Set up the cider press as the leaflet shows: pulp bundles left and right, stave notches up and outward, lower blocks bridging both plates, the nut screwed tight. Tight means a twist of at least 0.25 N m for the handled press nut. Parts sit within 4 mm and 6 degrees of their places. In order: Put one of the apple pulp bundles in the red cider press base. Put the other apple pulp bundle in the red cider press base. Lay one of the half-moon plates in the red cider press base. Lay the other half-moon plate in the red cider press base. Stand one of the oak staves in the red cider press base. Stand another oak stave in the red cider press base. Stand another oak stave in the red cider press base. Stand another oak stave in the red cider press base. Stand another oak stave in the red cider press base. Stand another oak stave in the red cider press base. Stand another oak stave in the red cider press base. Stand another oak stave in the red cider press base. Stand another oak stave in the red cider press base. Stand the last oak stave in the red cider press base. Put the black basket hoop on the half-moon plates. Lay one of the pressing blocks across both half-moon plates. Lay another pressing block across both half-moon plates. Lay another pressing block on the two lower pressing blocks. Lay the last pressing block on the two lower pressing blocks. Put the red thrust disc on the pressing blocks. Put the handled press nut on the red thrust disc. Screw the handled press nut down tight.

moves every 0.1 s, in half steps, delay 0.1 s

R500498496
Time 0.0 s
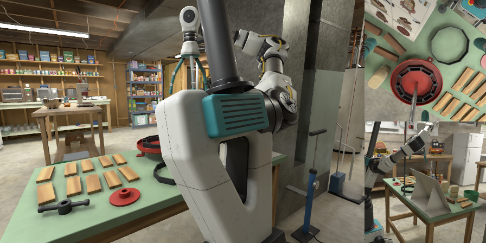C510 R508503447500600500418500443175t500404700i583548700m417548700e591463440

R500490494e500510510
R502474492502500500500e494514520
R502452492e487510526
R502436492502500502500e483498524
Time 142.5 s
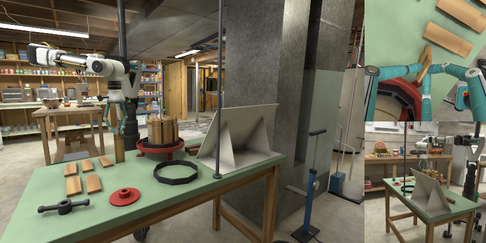C510 R424550455500600500449500586003t500489698i505505697m496505697e338459471

R500460504
R498454504t500519493m515484492
R498460504
Ri484485491m514483491
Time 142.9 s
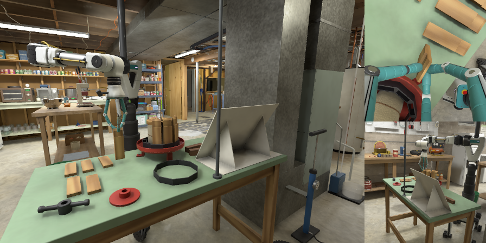C510 R424544455500600500449500586003t500489698i505504697m496504697e337458471

hold
R500494502i485485491
hold
hold
R506488502500514500500t500520492i486484491m513483491
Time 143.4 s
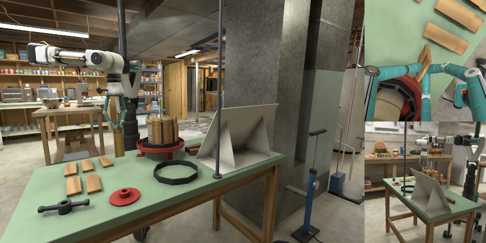C510 R424542455500600500449500586003t500488698i505504697m496504697e337458471

R514478502500530496500
R530458499500558492500
R542444497502582490500i487485492m512483492
R556434497504604488500
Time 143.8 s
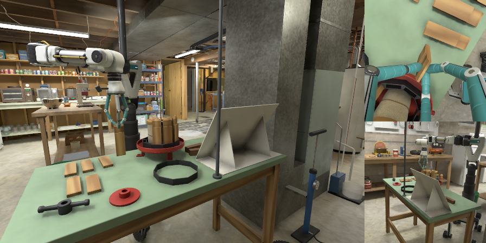C510 R426540455502600500462501592003t500487698i505503697m496503697e337458471

R564432497506616486500
R570434500508618484500
R572438502510612484500
R572454512510592488500t500521492i488485493m511482493
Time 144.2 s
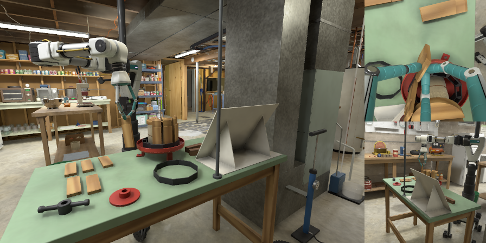C510 R436529454509600500523498597003t500487698i505503697m496503697e342457469

R567470524508570490500
R559490535504542494500
R547502541502522496500
R533506539e522498493
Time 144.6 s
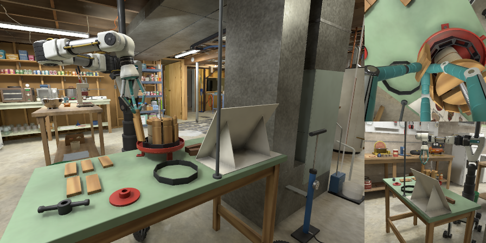C510 R448524456515599499563491577003t500487699i505503697m496503698e349457467

R523506529t500522491i489485493m510482492e516494494
R512502518
hold
Ri490485493m509482492
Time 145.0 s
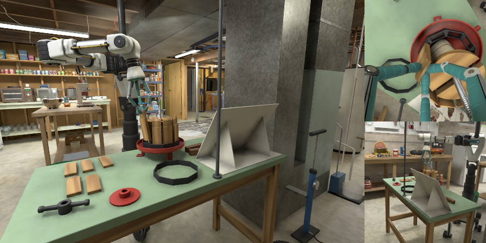C510 R453525461515599499566491575003t500487698i505503697m496503697e353456466

hold
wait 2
Ri491484493m508482493
R498498504
hold
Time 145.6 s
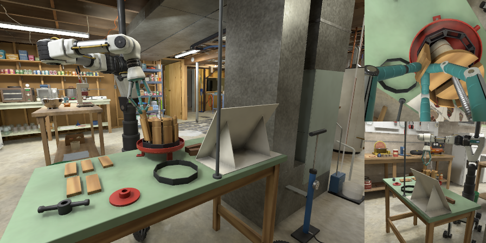C510 R453525461516599499565490575003t500487699i505502697m496502697e353456466

hold
R498500504
R498502504502500498500
R498508504
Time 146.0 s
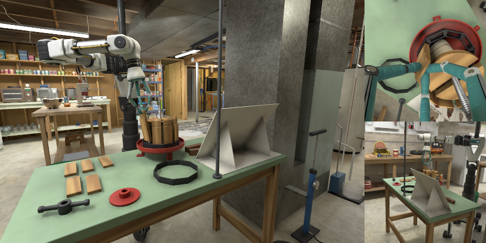C510 R453526461516599499565490575003t500487699i505502697m496502697e353456466

R498510504
R496508502
R494504498
R494502498
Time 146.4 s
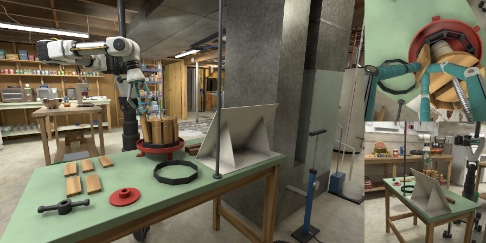C510 R453527461516599500565489575003t500487699i505502697m496502697e352457466

R496504502
R496504512496500502500
R498502518494500504500
R504502518494500510500
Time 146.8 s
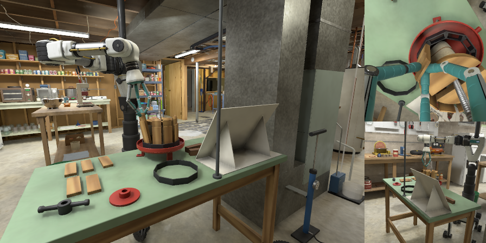C510 R452529461516599499565490575003t500486699i505502697m496502697e352457466

R516506514498500514500
R530510507500502520500
R540514501499500524500
R536516499499500522500
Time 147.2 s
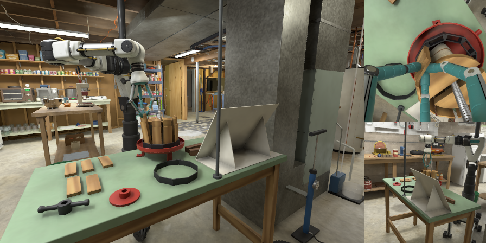C510 R454530463508600498566496575003t500486699i505502697m496502697e358457465

R526516499502500516500
R514510498t500524490i492484494m508483494
hold
R500498502
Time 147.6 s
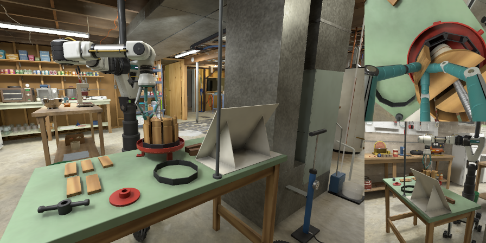C510 R458533462499600499566502575003t500487698i505502697m496502697e370457463

R498498504498500500500
hold
hold
R500496502
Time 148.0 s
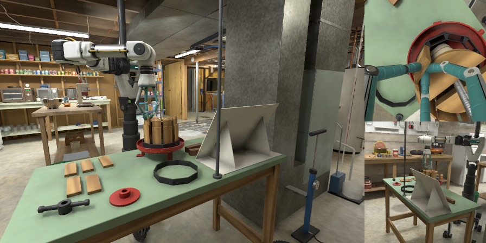C510 R458533462499600498566502575003t500487698i505502697m496502697e370457463

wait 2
R500500504
R500502504t500518493i492490496m507490496
Rt500506498i498496499m502496499
Rt500499500i501500500m499500500
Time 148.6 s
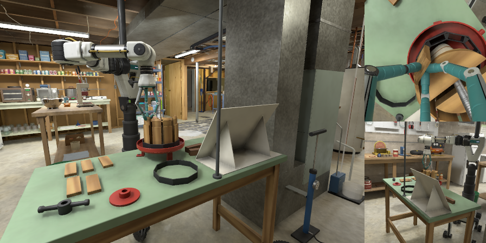C510 R458534462499600498566502575003t500487698i506503698m496503698e370457463

Rt500499500i501500500m499500500
R500498504t500499500i502501500m498501500
Rt500499500i502501500m498501500
Rt500498500i502501500m497501500
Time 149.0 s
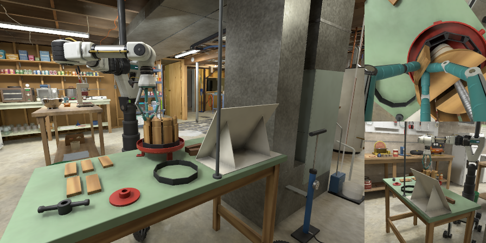C510 R458534462499600498566502575008t500484699i507504698m494504698e370458463

R498498502i505503500m494503500
Ri505503501m493504501
Rt500501500i505503501m494503501
Ri503502501
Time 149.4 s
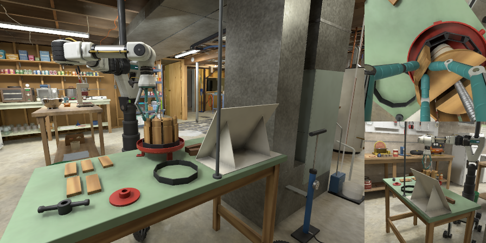C510 R458534462499600498566502575018t500482699i513507698m488507698e370458463

Rm498501501
R500496504t500500501
R498488502
R494476500t500496500i503502500m497502500
R480460492t500493500i507504501m494504500
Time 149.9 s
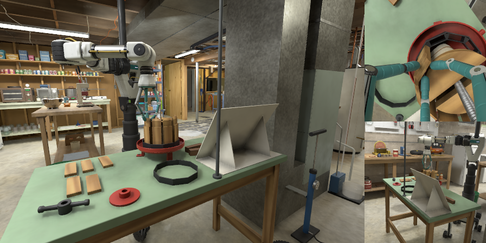C510 R458533462499600498566502575021t500483700i515508699m485509700e370458463

R462450487500498500500t500498500i502502500m498501500
R432454486498492498500t500495500i505503500m496502500
R404472490496480498500t500491500i508505500m492504500
R380508499492460496500t500485500i513507500m487507500
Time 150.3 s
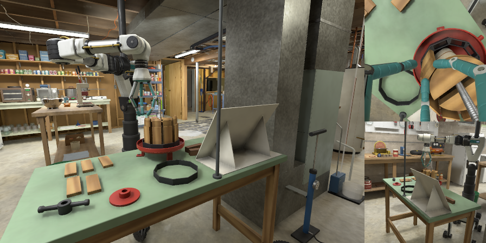C510 R451527460500600498565502576034t500476700i520512699m480512700e365456464

R370542507486440496500i510506500m490506500
R370574513482422496500
R376592515478414495500
R384604513476410497500
